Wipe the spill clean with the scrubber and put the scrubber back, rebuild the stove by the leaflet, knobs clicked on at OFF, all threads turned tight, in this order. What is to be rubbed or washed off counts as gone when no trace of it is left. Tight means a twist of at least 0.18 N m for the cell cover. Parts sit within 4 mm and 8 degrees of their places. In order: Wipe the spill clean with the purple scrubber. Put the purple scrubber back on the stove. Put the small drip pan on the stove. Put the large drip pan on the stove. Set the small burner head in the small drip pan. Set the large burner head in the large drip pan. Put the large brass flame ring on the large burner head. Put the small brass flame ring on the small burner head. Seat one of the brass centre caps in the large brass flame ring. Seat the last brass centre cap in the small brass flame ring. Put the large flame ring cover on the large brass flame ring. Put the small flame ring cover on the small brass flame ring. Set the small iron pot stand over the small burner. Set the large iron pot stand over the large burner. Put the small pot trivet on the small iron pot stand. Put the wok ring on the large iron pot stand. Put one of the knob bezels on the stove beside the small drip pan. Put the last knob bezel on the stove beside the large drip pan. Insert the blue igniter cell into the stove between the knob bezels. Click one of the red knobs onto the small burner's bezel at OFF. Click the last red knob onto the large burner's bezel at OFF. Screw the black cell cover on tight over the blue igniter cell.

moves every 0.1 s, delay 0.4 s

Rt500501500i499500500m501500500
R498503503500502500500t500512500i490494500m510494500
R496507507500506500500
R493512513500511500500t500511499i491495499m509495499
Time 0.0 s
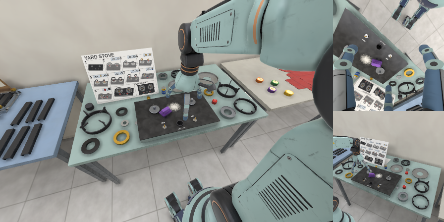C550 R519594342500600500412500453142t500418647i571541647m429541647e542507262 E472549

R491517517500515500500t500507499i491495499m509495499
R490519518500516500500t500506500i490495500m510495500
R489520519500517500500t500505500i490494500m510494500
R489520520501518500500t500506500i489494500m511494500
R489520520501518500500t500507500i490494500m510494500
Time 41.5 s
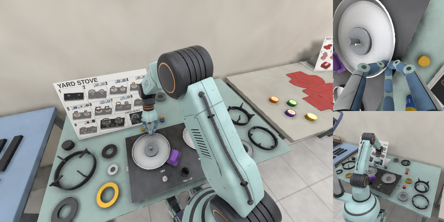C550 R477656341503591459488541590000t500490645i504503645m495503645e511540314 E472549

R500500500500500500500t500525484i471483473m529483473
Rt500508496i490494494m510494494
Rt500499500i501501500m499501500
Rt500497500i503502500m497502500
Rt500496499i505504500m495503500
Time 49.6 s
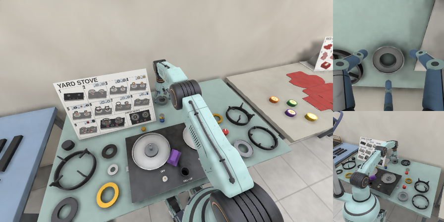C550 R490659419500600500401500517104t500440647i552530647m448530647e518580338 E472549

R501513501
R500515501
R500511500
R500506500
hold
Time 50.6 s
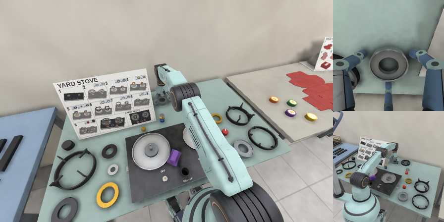C550 R490666419499600500401499517104t500440647i552530647m448530647e518584339 E472549

Ri490494500m510494500
Rt500508500i490494500m510494500
Rt500504500i495498500m504498500
Rt500493500i499500500m501500500
Rt500502499i488494498m512494498
Rt500512498i477487494m523487494
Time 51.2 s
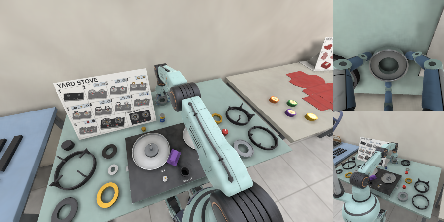C550 R490666419499600500401499517084t500450647i544525647m457525647e518584339 E472549

Rt500520497i470483491m530483491
hold
R500497499t500519497i472486492m528486492
R501487497
R504477493
R513474480
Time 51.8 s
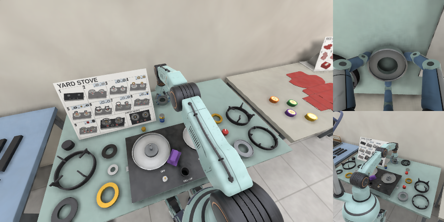C550 R490666419499600500401499517079t500449646i540522646m460522646e518584339 E472549

R521476467
R526481459
R528486455
R529488454
R529489454
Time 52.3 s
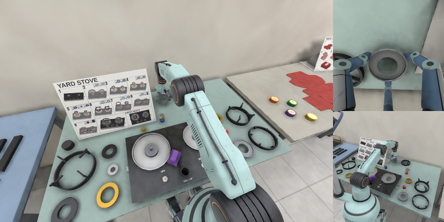C550 R493659415499600500401499517078t500450646i540522646m460522646e520570336 E472549

R529490455
R528489455
R528489455
R528489455
R528489455
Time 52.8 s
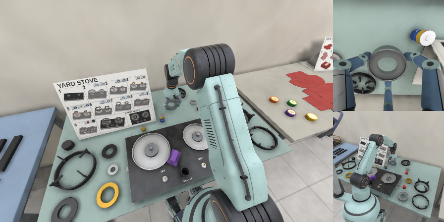C550 R508651392499600501402499517078t500450646i540522646m460522646e527540321 E472549

R529489455
R528489455
R527490456
R527492457
R527495459
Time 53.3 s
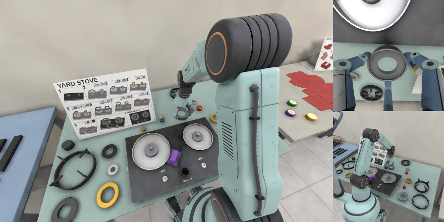C550 R524645367499600501402499517078t500450646i540522646m460522646e534523304 E472549

R522503466
R515511475
R508513487
R503512495
R501507499
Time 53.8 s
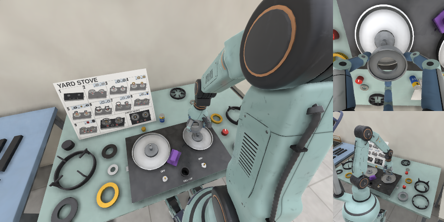C550 R539640343499600501401499517078t500450646i540522646m460522646e540512285 E472549

hold
R500500500
hold
hold
hold
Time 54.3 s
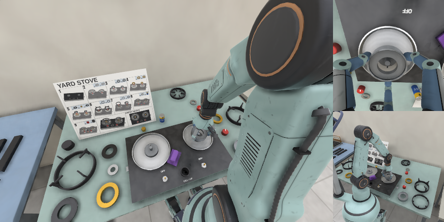C550 R544646336499600500402499517078t500450646i540522646m460522646e541513285 E472549

R500500501
R499502502
R499503502
R499504501i472487492
R500505500
R500505499
R500505500
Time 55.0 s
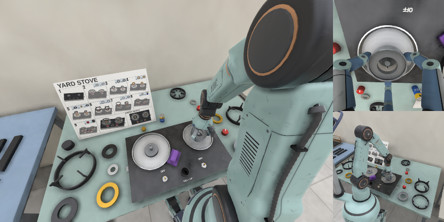C550 R543647337500600500402500517078t500450646i540522646m460522646e541513286 E472549

R500505500
R500505500
R500505500
R500505500
R500505500
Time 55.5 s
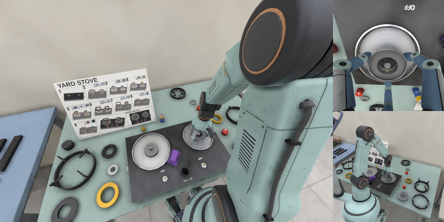C550 R543650337500600500402500517078t500450646i540522646m460522646e541514289 E472549

R500505500
R500505500
R500504500
R500499500
hold
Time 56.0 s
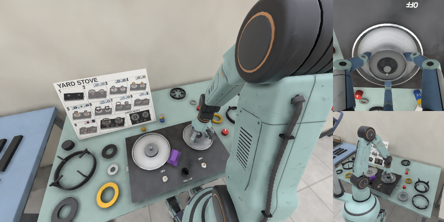C550 R543653337500600500401500517078t500450646i540522646m460522646e541515292 E472549

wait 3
R500500500
Rt500515498i477489494m523489494
Rt500506500i491496499m509496499
Rt500499500i501500500m499500500
Rt500497500i502501500m498501500
Rt500495500i504502500m496502500
Rt500485500i515509500m485509500
Rt500482500i519512500m480512500
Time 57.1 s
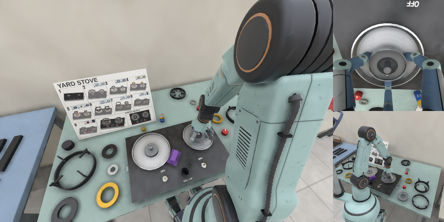C550 R543654337500600500402500517080t500449646i541522646m460522646e540516293 E472549

Rt500488500i514509500m485510500
Rm494505500
hold
hold
hold
R500499500
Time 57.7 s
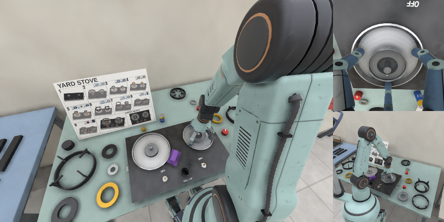C550 R543654337500600500402500517120t500431647i559533647m441533647e541516293 E472549

R500490500
R502478499
R514473496
R528476494
R540486491
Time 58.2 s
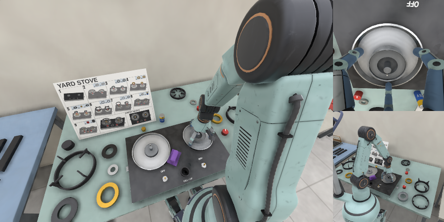C550 R543653337500600500402500517122t500431647i560534647m440535647e540516293 E472549

R547498489
R550505489
R550508489
R550509489
R550509489
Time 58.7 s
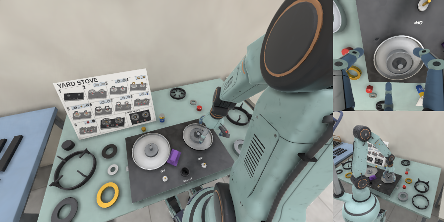C550 R557642334499600500402499517122t500431647i560534647m440535647e543511282 E472549

R551509489
R550509489
R547511489
R544515490
R533520493
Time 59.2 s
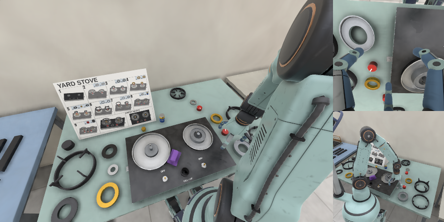C550 R584646328499600500402499517122t500431647i560534647m440535647e552513287 E472549

R522522496
R511520498
R504515499
R500508499
hold
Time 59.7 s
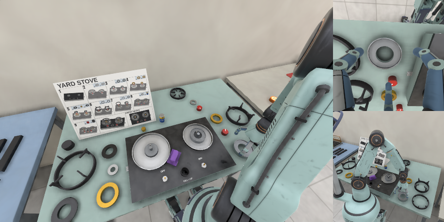C550 R607654323499600500402499517122t500431647i560534647m440535647e567518294 E472549

hold
hold
hold
R500504501
R500508502
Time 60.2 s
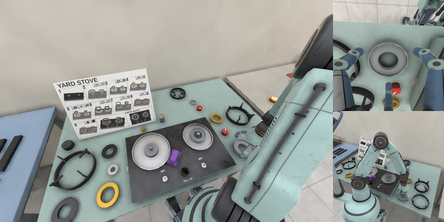C550 R609660323500600500402500517122t500431647i560534647m440535647e572522298 E472549

R500512502
R500514501
R500511500
R500506500
hold
hold
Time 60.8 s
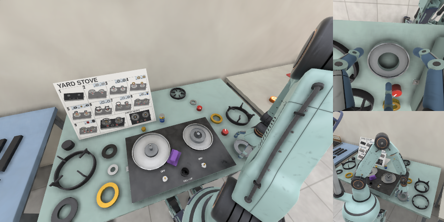C550 R609663324500600500402500517122t500431647i560534647m440535647e574524301 E472549

R500500500
hold
Rt500507500i495497500m504497500
Rt500513500i490494500m510494500
Ri490494500
Rt500507500i490494500m510494500
Rt500501500i496498500m509495500
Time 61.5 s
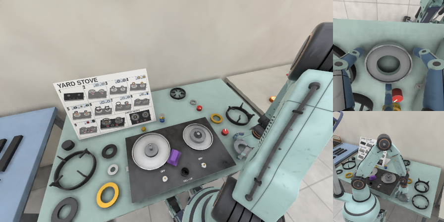C550 R609666324500600500402500517122t500431647i560534647m440535647e575525303 E472549

Rt500501501i490495500m509495500
Rt500511500i479488498m519489498
Rt500520499i470483495m527484495
R500498500
R500488500m527486496
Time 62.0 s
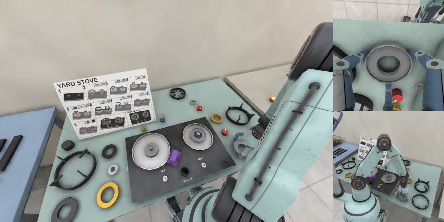C550 R609666324500600500402500517099t500442647i550528647m451528647e575525303 E472549

R500475500
R498462499i473484495
R493454499
R480456499
R467463498
